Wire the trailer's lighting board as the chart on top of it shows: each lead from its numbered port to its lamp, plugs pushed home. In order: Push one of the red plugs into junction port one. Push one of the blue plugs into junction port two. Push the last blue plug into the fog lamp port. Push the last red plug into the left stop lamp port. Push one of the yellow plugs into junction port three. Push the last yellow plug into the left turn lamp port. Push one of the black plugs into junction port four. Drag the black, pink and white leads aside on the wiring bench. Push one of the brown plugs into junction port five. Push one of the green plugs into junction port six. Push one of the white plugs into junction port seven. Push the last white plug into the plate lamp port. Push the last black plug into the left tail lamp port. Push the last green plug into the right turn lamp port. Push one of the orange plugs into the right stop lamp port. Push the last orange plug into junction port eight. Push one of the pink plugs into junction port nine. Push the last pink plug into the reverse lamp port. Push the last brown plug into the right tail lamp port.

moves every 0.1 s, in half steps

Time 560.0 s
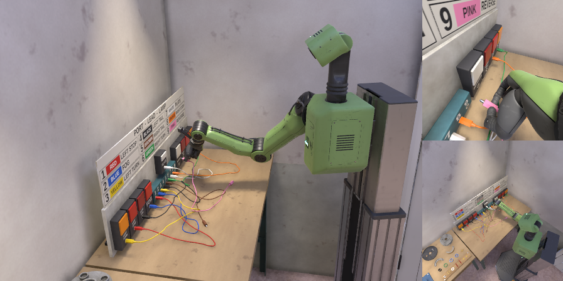C523 R465699655460591489525522594001t519535606i518556609m507545562r490543555e551677632

R477540507475520468500
R482556505486510484500t501521486
R490558505495502497500
R495546504
R498528503499500502500
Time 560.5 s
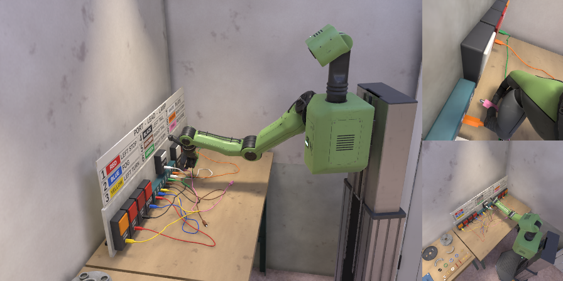C523 R462712655470594482534528590001t520535606i518556609m507545562r490543556e541672627

Rt501516490i504484489r500500499
Rt500512493i503488492m500500499r500501498
Rt499509494i502490494r500501499
hold
Rm500500501r500500501
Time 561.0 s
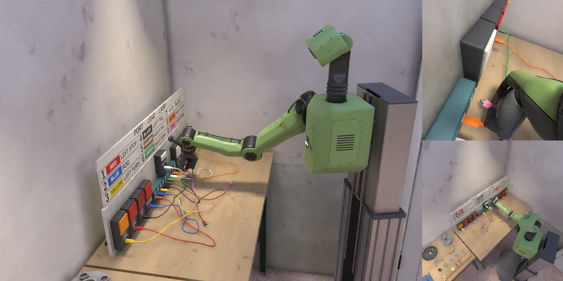C523 R462713655469593482534528590001t519535606i518556609m507545561r490544555e541672627

R500500500500496500500
R496500500500488496500
R492500502501480494500
R489498503501476494500
R491498504501480494500
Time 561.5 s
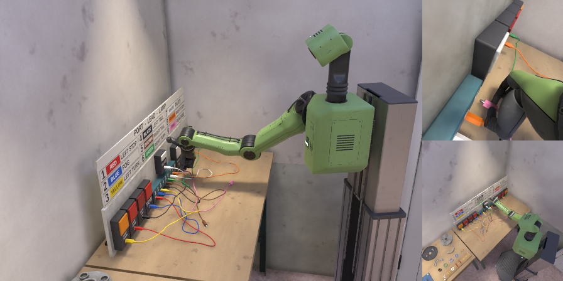C523 R460713656477595478521527594001t519535606i518556609m507545562r490544555e539671627

R490498505499488497500
R489500503
R489498503
R490500501497500501500
R492498502
